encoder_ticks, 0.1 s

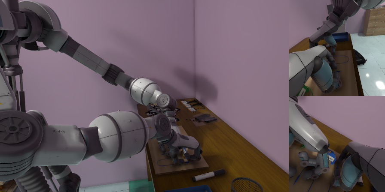R joints 49 38 -69 89 26 -42 51, 703 -110 10, 5 12 -99, 97 23 8, 11, tips 24 36 133, 26 80 135, 9 54 93. L joints 51 28 -68 77 88 -47 -25, 614 -34 9, -31 -23 -92, -52 85 -4, 5, tips 24 -40 134, 27 -76 135, 9 -54 93. Torso joints 564. Base. Camera 606 -849 535, -8 96 -28, 99 6 -8
2607,2485,1257,3063,2344,1567,2630,11,24,36,133,26,80,135,9,54,93,2631,2367,1271,2922,3054,1508,1767,5,24,-40,134,27,-76,135,9,-54,93,564,0,0,2048

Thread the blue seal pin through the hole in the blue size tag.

2604,2482,1257,3057,2340,1570,2630,11,24,36,134,26,80,135,9,54,93,2626,2365,1272,2917,3053,1515,1761,5,24,-40,134,27,-77,136,9,-55,92,564,0,0,2048
